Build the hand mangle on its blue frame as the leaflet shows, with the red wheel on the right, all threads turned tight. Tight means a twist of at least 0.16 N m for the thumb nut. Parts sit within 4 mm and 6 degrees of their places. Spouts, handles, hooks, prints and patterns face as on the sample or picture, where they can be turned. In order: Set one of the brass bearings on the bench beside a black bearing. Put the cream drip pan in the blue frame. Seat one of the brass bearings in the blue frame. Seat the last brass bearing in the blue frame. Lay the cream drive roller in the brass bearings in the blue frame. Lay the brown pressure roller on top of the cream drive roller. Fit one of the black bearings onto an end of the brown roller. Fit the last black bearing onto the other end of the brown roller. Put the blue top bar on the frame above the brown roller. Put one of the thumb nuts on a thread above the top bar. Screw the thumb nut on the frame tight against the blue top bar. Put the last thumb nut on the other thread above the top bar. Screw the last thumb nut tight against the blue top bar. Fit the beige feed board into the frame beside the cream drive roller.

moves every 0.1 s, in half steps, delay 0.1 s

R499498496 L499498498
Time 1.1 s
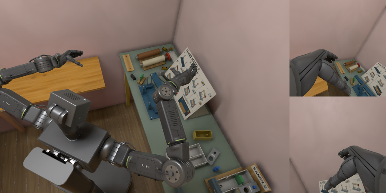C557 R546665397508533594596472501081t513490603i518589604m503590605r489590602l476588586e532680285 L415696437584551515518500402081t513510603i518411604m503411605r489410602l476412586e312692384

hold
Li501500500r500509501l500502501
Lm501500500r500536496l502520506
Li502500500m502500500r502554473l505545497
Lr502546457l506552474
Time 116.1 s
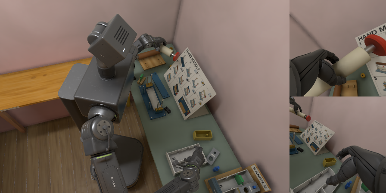C557 R561739319498590543570471565067t513500605i520579606m505579606r492534555l482533550e480693250 L532732503529594516440531426041t511489605i520435605m505435605r492464547l481465542e441729448

B447480524
B446480524
B450481522
B458484519
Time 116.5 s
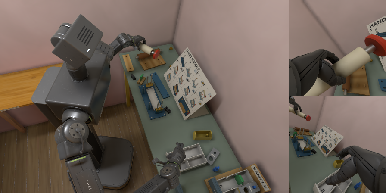C557 R537738323496590543565470570067t513500605i520579606m505579606r492534555l482533550e465693249 L495731505529594518446532422041t511489605i520435605m505435605r492463547l481465542e412729444

B469488515
B481493509
hold
Lt506459485
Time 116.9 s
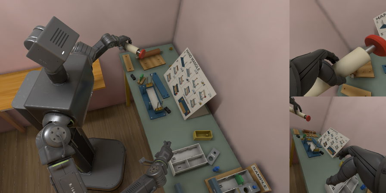C557 R524738324494590542562470573067t513500605i520579606m505579606r492534555l482533550e455693247 L474731504528594520450532420041t511489605i520435605m505435605r492463547l481465542e394729439

hold
hold
hold
hold
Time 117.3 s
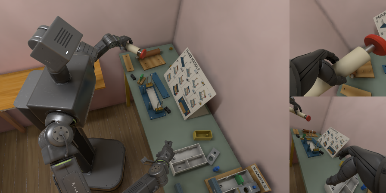C557 R526739325493590542562471573067t513500605i520579606m505579606r492534555l482533550e455693247 L477732504527594519449531420041t512489605i520435605m505435605r492463547l481465542e394729439

L498496490502502499500e496496501
L510498481502506499500e489492504
L525502465503510497500e482488503
L534506449504514494500e474482504
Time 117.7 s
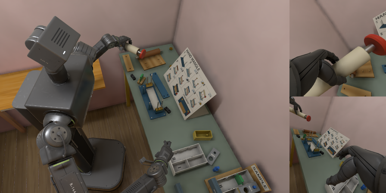C557 R525738325493590542562470573067t513500605i520579606m505579606r492534555l482533550e455693247 L475731504528594520449532420041t512489605i520435605m505435605r492463547l481465542e393728440

L545508427506520493500e472482504
L554510411508526493500e474478510
L563512397507530491500e487490505
L571516388507534491500e504504494
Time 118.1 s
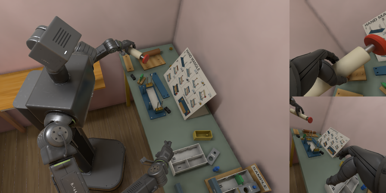C557 R525738325493590542562471573067t513500605i520579606m505579606r492534555l482533550e455693247 L483733493532593520442536427041t512489605i520435605m505435605r492463547l481465542e389726440

L575518383505534492500e518518487
L577518383503536492500
L579516382502536495500
L577514383502536495500
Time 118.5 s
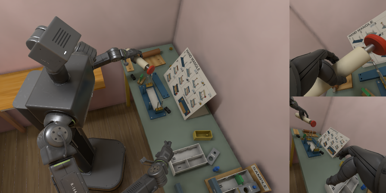C557 R526738325493590542562471573067t513500605i520579606m505579606r492534555l482533550e455693247 L495737476539590517432541439041t512489605i520435605m505435605r492463547l481465542e391728438

L577514383501536497500
L577514383500538500500
L578516385498538501500
L576516390497536503500
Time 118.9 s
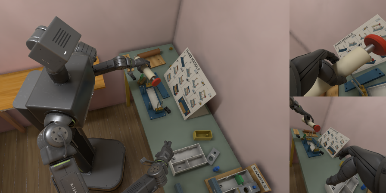C557 R525738325493590542562470573067t513500605i520579606m505579606r492534555l482533550e455693247 L508740457543590510422543454041t512489605i520435605m505435605r492463547l481465542e398732437

L567518402497532503500
L556518417499528503500
L543516434499522503500
L531514452498516501500
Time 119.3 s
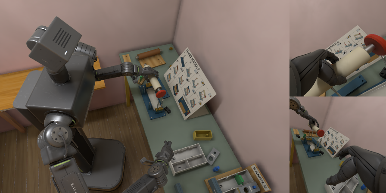C557 R526738324493590542562471573067t513500605i520579606m505579606r492534555l482533550e455693247 L519744440542591501414541469041t512489605i520435605m505435605r492463547l481465542e409736438

L519512471498510501500
L509508484
L502504493
hold
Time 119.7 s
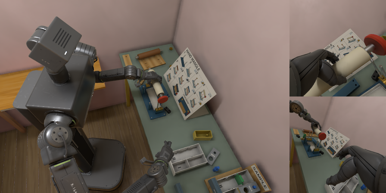C557 R525738324493590542562470573067t513500605i520579606m505579606r492534555l482533550e455693247 L524746434542591498412540474041t512489605i520435605m505435605r492463547l481465542e413737438

hold
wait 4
L496500501
L496504501
L496512501
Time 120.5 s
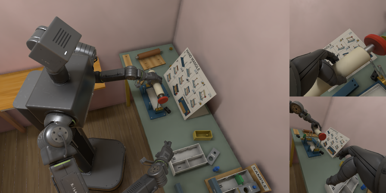C557 R525738324493590542562470573067t513500605i520579606m505579606r492534555l482533550e455693247 L524747434542591498412540475041t512489605i520435605m505435605r492463547l481465542e413737438

L496518500
L496526500
L496528500
L496530500
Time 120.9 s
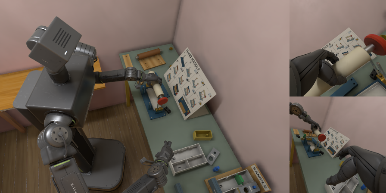C557 R525738324493590542562470573067t513500605i520579606m505579606r492534555l482533550e455693247 L524750434542591498412540475041t512489605i520435605m505435605r492463547l481465542e412737437

L496530500
L496532501
L496532501
L496538501
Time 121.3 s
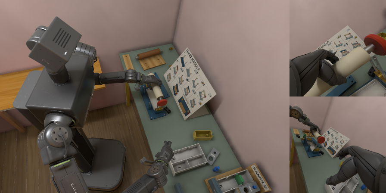C557 R525738324493590542562470573067t513500605i520579606m505579606r492534555l482533550e455693247 L524755434542591498412540475041t512489605i520435605m505435605r492463547l481465542e411737435

L496544500
L496554500e497500493
L497562499e500500500
L497568499e502498506
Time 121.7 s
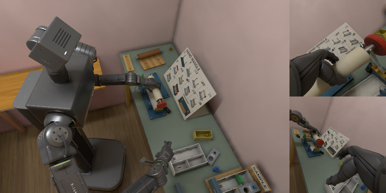C557 R525738324493590542562470573067t513500605i520579606m505579606r492534555l482533550e455693247 L524762434542591498412540475041t512489605i520435605m505435605r492463547l481465542e410737434

L496566501e505500502
L496560501e505502496
L496550500e507504491
L497540499e506504489
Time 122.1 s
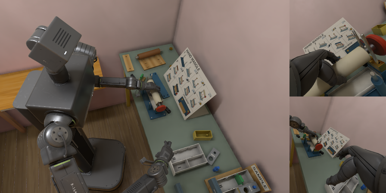C557 R525738324493590542562470573067t513500605i520579606m505579606r492534555l482533550e455693247 L524774434542591498412540475041t512489605i520435605m505435605r492463547l481465542e410737434

L496532500e507504491
L496522500e506504493
L496514501
L496508501
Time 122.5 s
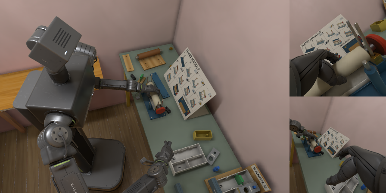C557 R525738324493590542562470573067t513500605i520579606m505579606r492534555l482533550e455693247 L524780434542591498412540475041t512489605i520435605m505435605r492463547l481465542e411738432

L498502501
hold
hold
L498500501t503468492i499516497m500515496
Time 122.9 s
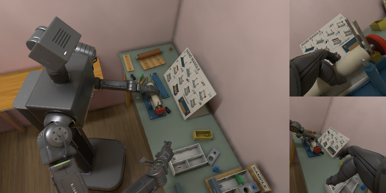C557 R525738324493590542562470573067t513500605i520579606m505579606r492534555l482533550e455693247 L524781434542591498412540475041t512489605i520435605m505435605r492463547l481465542e411738432

Lt501489499i500505499m500505499
Lt500501500i500499500m500499500
Lt500501500i500499500
Lt500501500i500498500m500498500
Lt500502500i500498500m500498500
L498500501t500505499i500495500m500495500r500501501l500500501
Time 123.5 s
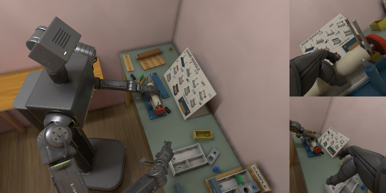C557 R525738324493590542562470573067t513500605i520579606m505579606r492534555l482533550e455693247 L524782434542591498412540475046t512492605i520433605m505433605r492463547l481465542e411738432

Lt500509499i500490500m500490500l501502502
Lt500507500r500502505l500501503
Lt500504500i500495500m500495500r500501503l501502505
L498498501t500500501r500501506
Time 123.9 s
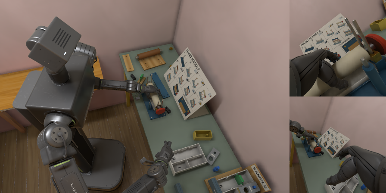C557 R525738324493590542562470573067t513500605i520579606m505579606r492534555l482533550e455693247 L524782434542591498412540475062t512499604i520424606m505425605r492465548l482466544e411738432

L496494501l500500503
L492486501t500499500r500501504l500500502
L486472503e486492514
L481458505500498500500e479488519
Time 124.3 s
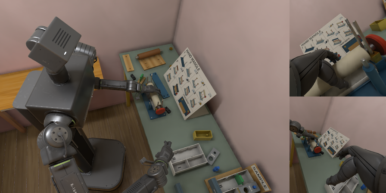C557 R525738324493590542562470573067t513500605i520579606m505579606r492534555l482533550e455693247 L523781434542591498412540475064t512499605i520423606m505423605r492466554l482467548e410738432

L474440510502492499500l500500501e474486521
L470424518504486500500e471488509
L469412531506478500500e472492500
L470406544509472501500e478494500
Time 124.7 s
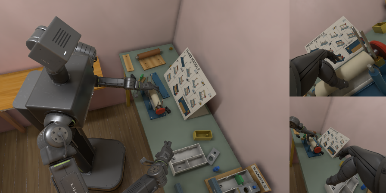C557 R525738324493590542562470573067t513500605i520579606m505579606r492534555l482533550e455693247 L520773435542591500413540472063t512499604i520423606m505423605r492467555l482467550e406736435

L469412559511464500500e486494508
L469422576511456502500e494494511
L467438592509452501500e499498503
L464452603507448502500e503502497
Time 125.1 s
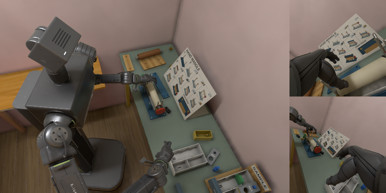C557 R525738324493590543562470573067t513500605i520579606m505579606r492534555l482533550e455693247 L516760442540591510417541461063t512499604i520423606m505423605r492467555l482467550e403735436

L460466614507448502500e505502502
L458476621506448504500e510504503
L459482623506448504500e515504501
L460486620503450503500e521508498
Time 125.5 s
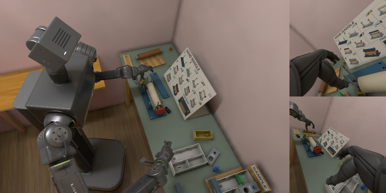C557 R525738324493590542562470573067t513500605i520579606m505579606r492534555l482533550e455693247 L509752461534591525432542440063t512499604i520423606m505423605r492467555l482467550e403735436

L463490606503456503500e523508500
L468492591503462503500e524508502
L477494569503470503500
L482496549503478501500
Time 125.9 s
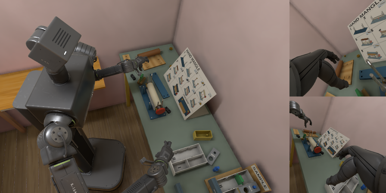C557 R525738324493590542562470573067t513500605i520579606m505579606r492534555l482533550e455693247 L504750477526591533447542427063t512499604i520423606m505423605r492467555l482467550e406735437

hold
L492498514
hold
hold
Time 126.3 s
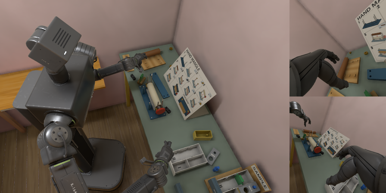C557 R525738324493590542562470573067t513500605i520579606m505579606r492534555l482533550e455693247 L502750485521590537455543421063t512499604i520423606m505423605r492467555l482467550e408736436

hold
hold
hold
L500500500
L501500502
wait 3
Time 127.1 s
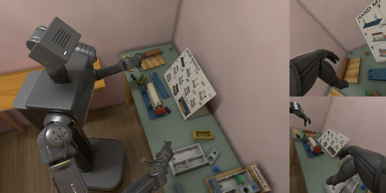C557 R525738324493590542562470573067t513500605i520579606m505579606r492534555l482533550e455693247 L502750485521590537456543421063t512499604i520423606m505423605r492467555l482467550e409736436

B501501500
B508504500
L498500501 B520509499
B532516499
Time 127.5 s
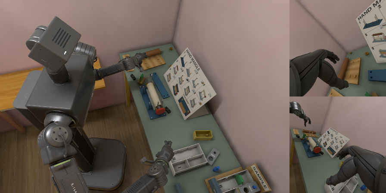C557 R527738325494590543562470573067t513500605i520579606m505579606r492534555l482533550e457693248 L503749486522590537456543421063t512499604i520423606m505423605r492467555l482467550e410736437

B541521499
B546522499
B544521499
B537518499
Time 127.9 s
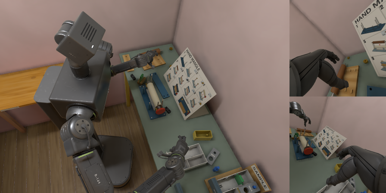C557 R547738333493590542562471572067t513500605i520579606m505579606r492534555l482533550e474693255 L524750494521591537455543421063t512499604i520423606m505423605r492467555l482467550e428736444

B526513499
B513507499
hold
hold
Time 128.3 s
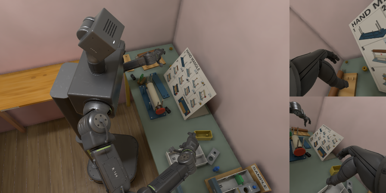C557 R557738336493590542563471572067t513500605i520579606m505579606r492534555l482533550e485692259 L535750497521591537455542422063t512499604i520423606m505423605r492467555l482467550e440736449

hold
hold
hold
hold
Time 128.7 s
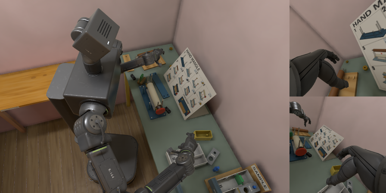C557 R555738336494590543562470572067t513500605i520579606m505579606r492534555l482533550e485693259 L533749497522590537455543422063t512499604i520423606m505423605r492467555l482467550e440736449

hold
hold
hold
hold
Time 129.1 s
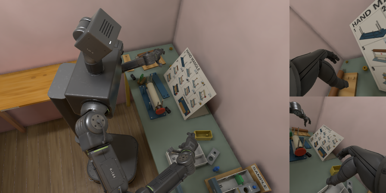C557 R556738336494590542562470572067t513500605i520579606m505579606r492534555l482533550e486693259 L534750497521590537455543422063t512499604i520423606m505423605r492467555l482467550e440736449

hold
L498502507500496500500m500499500
L492506514498492501500
L488510526497484499500
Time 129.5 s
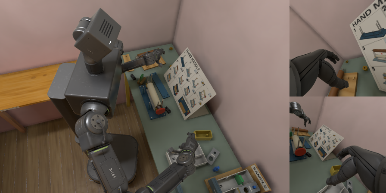C557 R556738336494590542562470572067t513500605i520579606m505579606r492534555l482533550e486693259 L534750497521590537456543421063t512499604i520423606m505423605r492467555l482467550e440736449

L485516538496476500500
L479524553496468500500
L476530565494460500500
L473534575492454501500
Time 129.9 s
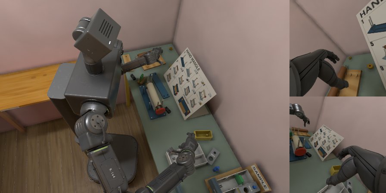C557 R556738336494590542562470572067t513500605i520579606m505579606r492534555l482533550e486693259 L531753504516591538467541415063t512499604i520423606m505422605r492467555l482467550e443737447

L470536580492450501500e558508506
L470538584492450501500
L468536585492448501500
L469536587492448501500e581504504
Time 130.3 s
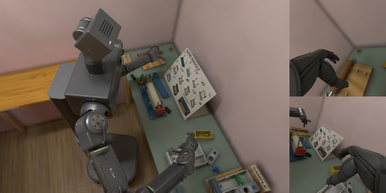C557 R556738336494590542562470572067t513500605i520579606m505579606r492534555l482533550e486693259 L527758515507593536487537408063t512499604i520423606m505422605r492467555l482467550e452739447

L469536587494448500500e591500502
L470538584494448500500e600496498
L470540580494450500500e605490501
L472546573494456502500e605486501
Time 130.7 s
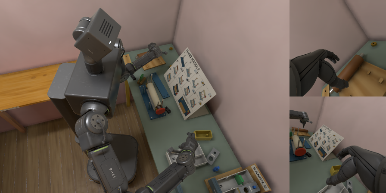C557 R556738336494590542562470572067t513500605i520579606m505579606r492534555l482533550e486693259 L523764529497594533514533407063t512499604i520423606m505422605r492467555l482467550e465739448

L476548565494464502500e596480506
L481548550494472502500e571480513
L485544538496480500500e546480521
L488536526
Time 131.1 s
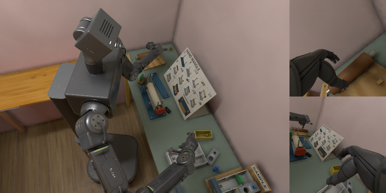C557 R556738336494590542562470572067t513500605i520579606m505579606r492534555l482533550e485693259 L518773540489596527535530411063t512499604i520423606m505422605r492467555l482467550e480737449

L491528516
hold
hold
hold
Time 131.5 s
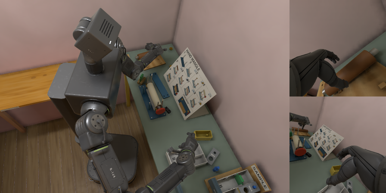C557 R556738336494590542562470572067t513500605i520579606m505579606r492534555l482533550e485693259 L517777543489596526538529412063t512499604i520423606m505422605r492467555l482467550e483735452

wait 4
L496498500
hold
hold
hold
L496506501
